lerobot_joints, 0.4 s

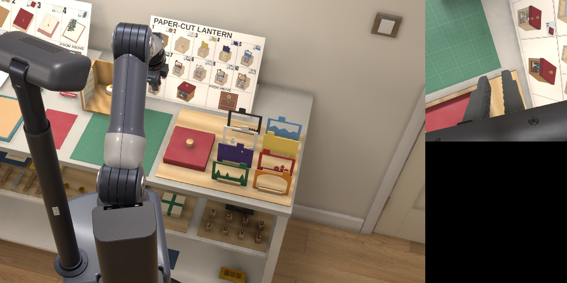R joints 15 45 79 -2 44 99, 584 -148 171, 20 -7 -98, 90 -39 21, 17. Torso joints 590. Base. Camera -895 -8 1583, 64 -15 -75, -17 -98 5
{"j1.pos": 15.3, "j2.pos": 45.0, "j3.pos": 79.3, "j4.pos": -1.6, "j5.pos": 43.6, "j6.pos": 99.4, "grip.pos": 16, "t1.pos": 590.3, "forward.pos": 0.0, "left.pos": 0.0, "turn_left.pos": 0.0}

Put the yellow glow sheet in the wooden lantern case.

{"j1.pos": 26.4, "j2.pos": 44.2, "j3.pos": 80.4, "j4.pos": 0.6, "j5.pos": 46.1, "j6.pos": 86.7, "grip.pos": 16, "t1.pos": 590.3, "forward.pos": 0.0, "left.pos": 0.0, "turn_left.pos": 0.0}
